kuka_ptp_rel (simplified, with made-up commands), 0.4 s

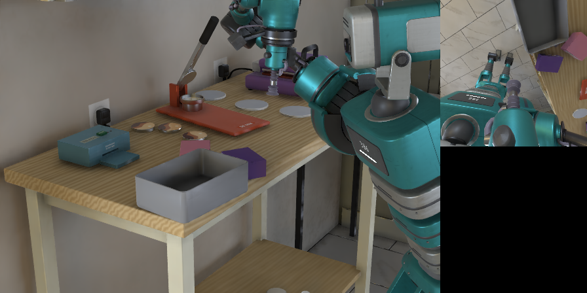R joints 155 42 -85 113 -52 104 49, 264 -104 1196, 8 1 -100, 46 -89 3, 40. Torso joints 419. Camera 710 1132 1574, -25 -90 -35, -96 27 -1

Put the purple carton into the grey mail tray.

PTP_REL {A1 -4.17, A2 17.07, A3 -3.02, A4 7.37, A5 -5.35, A6 2.46, A7 5.74}
